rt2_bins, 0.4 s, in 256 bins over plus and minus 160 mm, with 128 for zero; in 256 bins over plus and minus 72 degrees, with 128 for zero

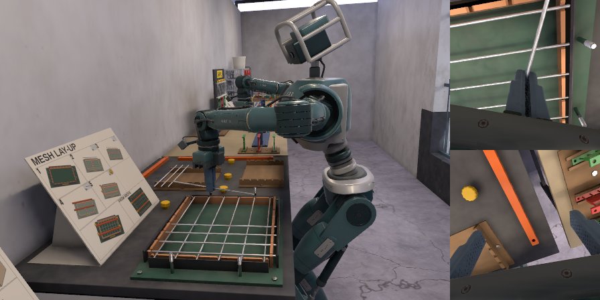R 329 -339 160, -1 0 -100, -19 -98 1, 110. L 369 354 81, 1 -1 -100, -37 -93 0, 3. Base. Camera 146 1391 436, 16 -96 -22, -99 -15 -5

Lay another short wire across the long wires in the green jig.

0 128 128 128 128 128 128 0 99 186 128 128 128 154 255 128 128 128
